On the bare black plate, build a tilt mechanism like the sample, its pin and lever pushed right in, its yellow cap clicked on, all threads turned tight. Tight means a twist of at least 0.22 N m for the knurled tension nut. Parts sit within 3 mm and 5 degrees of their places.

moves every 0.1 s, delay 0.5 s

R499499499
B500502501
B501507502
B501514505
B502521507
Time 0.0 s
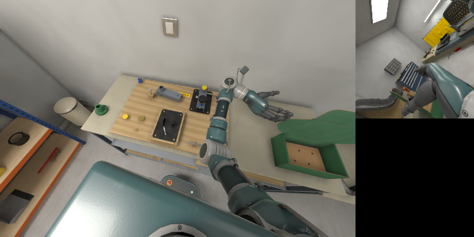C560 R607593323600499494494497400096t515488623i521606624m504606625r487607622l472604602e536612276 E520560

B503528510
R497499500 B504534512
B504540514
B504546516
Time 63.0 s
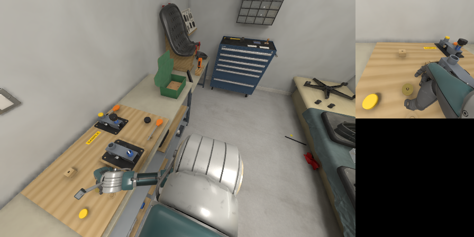C549 R401667284461588473439497579043t515508624i515586625m506544574r490540566l479539559e518635285 E432549

R499506498i500495500e498499507
R500503499t500504500i500495500e499499506
Rt500504500i500495500
Rt500504500i500495500
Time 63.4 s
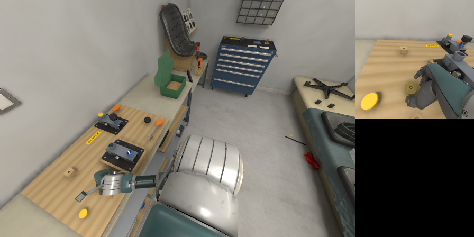C549 R399673283461588473439497579034t515513624i515580625m506544574r490540566l479539559e517636283 E432549

Rt500504500i500495500
Rt500504500i500495500
Rt500504500i500495500
Rt500502500i500497499
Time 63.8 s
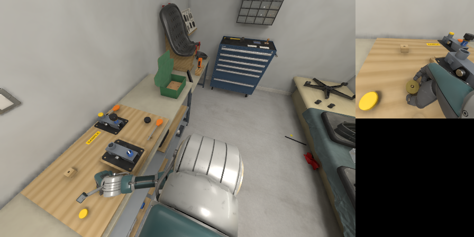C549 R398675282461588473439497579026t515517624i515574625m506544574r490540566l479539559e516635284 E432549

Rt500508499i501492498m500500498r500500498l500500498
Rt501513497i502487496m500500497r500500497
Rt501514497m500500497r500500497l501500497
Rt501515497i501486497m500500497r500500497
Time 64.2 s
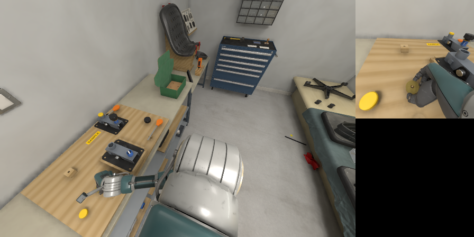C549 R398675283461588473439497579022t515520624i515570626m506544574r490540566l479539559e516635285 E432549

Rm500500497r500500497l501501498
Rm500500497r500500497l500500498
Rm500500497r500500497l500500498
hold
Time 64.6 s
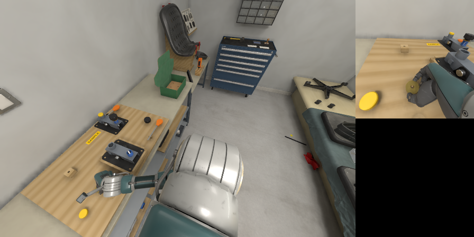C549 R398675283461588473439497579020t515521624i516568625m507544571r490540563l479539557e516635285 E432549

Rm500500497r500501497l500501498
hold
Rm500500497l500501498
R501497498
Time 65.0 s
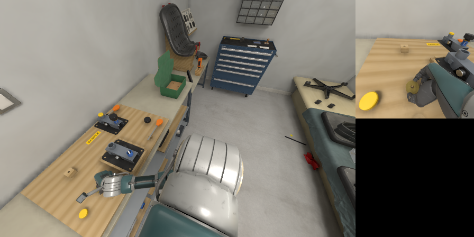C549 R398675282461588473439497579020t515521624i515568625m507544567r490540559l479540554e516635285 E432549

R501494498m500501498r499501499l500501499
R500489499
R500484499
R500482499t500514497r500501499
R500482499
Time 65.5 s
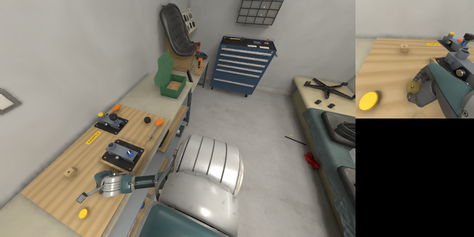C549 R398674282461588473439497579020t515522624i515568625m507544563r490541557l478541552e516635284 E432549

R500486499
R501492499
R501496499
hold
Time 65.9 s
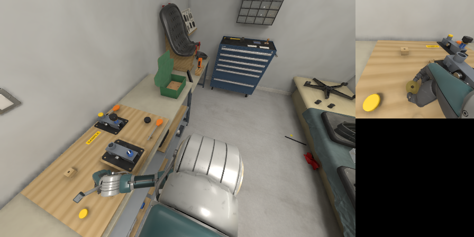C549 R398669282461588473439497579020t515522624i515569625m507545562r490542556l478542551e516635285 E432549

hold
hold
R502492501500502500500
R504482503500506500500
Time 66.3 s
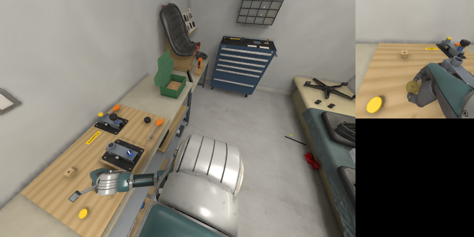C549 R398665282461588473439497579020t515522624i515569625m507545562r490543556l478542551e515635285 E432549

R508467505500511500500e496499502
R512456508500514500500e493498508
R516454514501517500500e493499503
R520460518500518500500
R527472525500519500500
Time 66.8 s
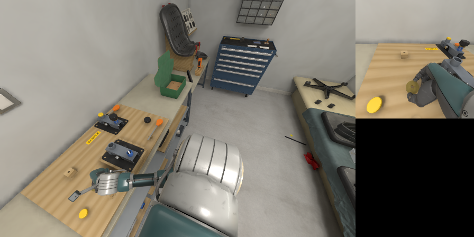C549 R399663283460588474441497581020t515522624i515569625m507545562r490543556l478542551e515635284 E432549

R534484532500519500500
R539494538500518500500e524499502
R540498540500518500500e526499502
R540500541501519500500e525499494
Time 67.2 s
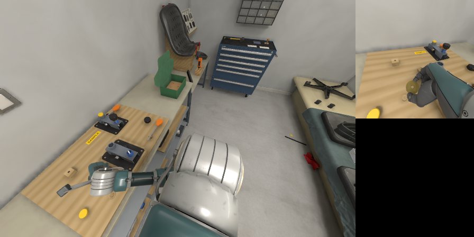C549 R404646288456588484460497592020t515522624i515569625m507545562r490543556l478542551e513635285 E432549

R539502539501518500500
R533506531500515500500
R524511523500511500500
R513512512501506499500
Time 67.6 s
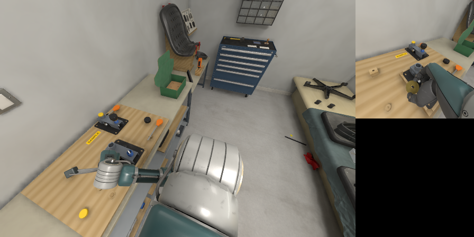C549 R418640304452588495486498599020t515522624i515569625m507545562r490543556l478542551e522635284 E432549

R504509503
R500505499500501500500
hold
hold
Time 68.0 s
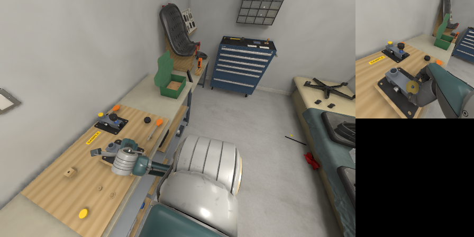C549 R433642319452588506509498600020t515522624i515569625m507545562r490543556l478542551e531635281 E432549

hold
hold
R499500500
R498501500
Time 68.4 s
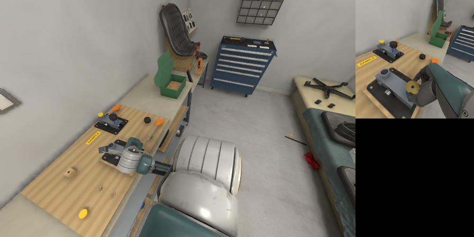C549 R435645321453588508513498599020t515522624i515569625m507545562r490543556l478542551e532634280 E432549

R498502500
R499504499
R500505499
R501506499
R501507499e504499503
R500509499
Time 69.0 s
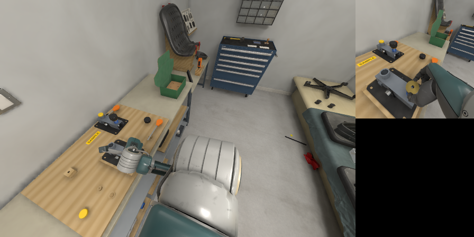C549 R434646322453588508513498599020t515522624i515569625m507545562r490543556l478542551e531635280 E432549

R500508499
R500507499
hold
hold
